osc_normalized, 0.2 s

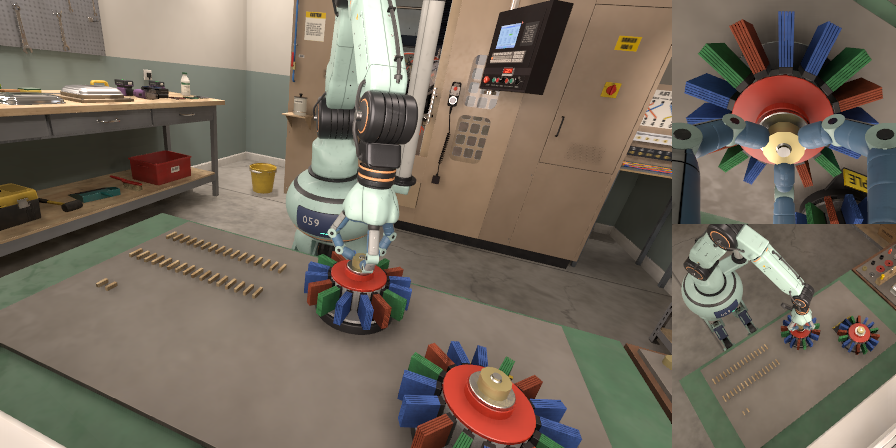R 418 226 908, 0 0 -100, 8 100 0, 27, tips 0 -22 131, 19 11 131, -18 11 131. Base. Camera 939 325 1208, -88 -26 -40, -33 94 11

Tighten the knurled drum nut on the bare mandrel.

[0.003, 0.005, -0.001, -0.004, -0.002, -0.685, 0.82, 0.000, 0.000, 0.000, 0.000, 0.000, 0.000, 0.000, 0.000, 0.000, 0.000, 0.000, 0.000]
